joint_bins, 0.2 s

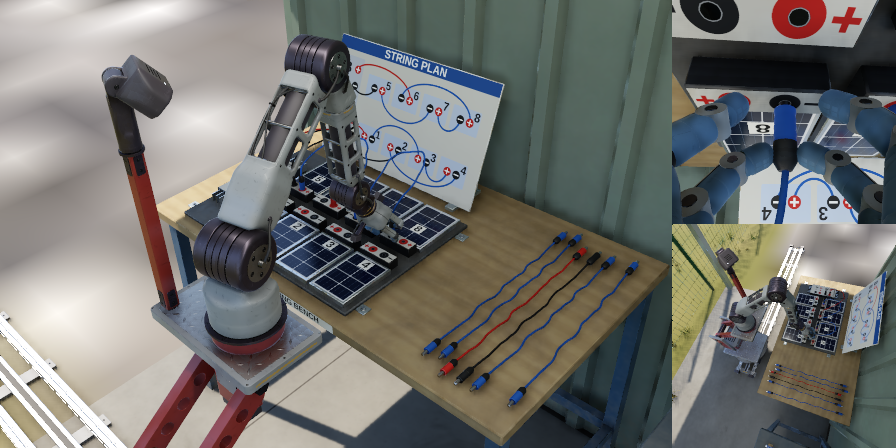R joints -13 45 127 9 -28 -93, 780 104 77, 59 5 -81, -10 99 -1, 43, tips 18 -29 147, 18 30 147, -18 15 144, -18 -15 144. Torso joints 513. Camera -415 -1007 1267, 55 60 -58, 71 -70 -6

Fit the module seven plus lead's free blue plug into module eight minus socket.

128 128 128 128 128 128 87 128 128 128 128 128 128 128 132 127 128 124 127 128
